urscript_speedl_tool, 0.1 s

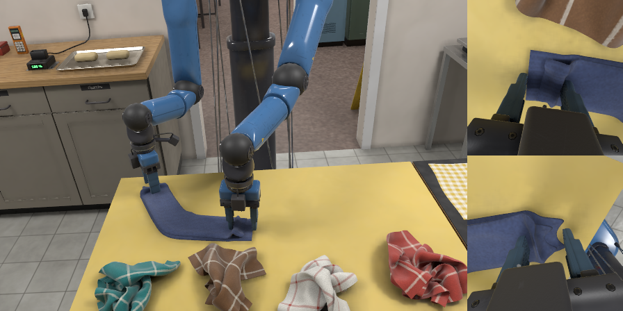R -296 726 1003, 0 100 0, -46 0 89, 50. L -29 726 809, 0 100 0, -99 0 14, 50. Base. Camera 1547, -4 54 84, 100 7 0

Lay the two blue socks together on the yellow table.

speedl(in_tool([0.001, -0.021, -0.003, 0.14, 0.02, 0.00]), a=5) # right
rq_move(120) # right
speedl(in_tool([0.001, 0.000, -0.023, 0.00, 0.00, 0.00]), a=5) # left
rq_move(120) # left
set_base([0.000, 0.000, 0.00])
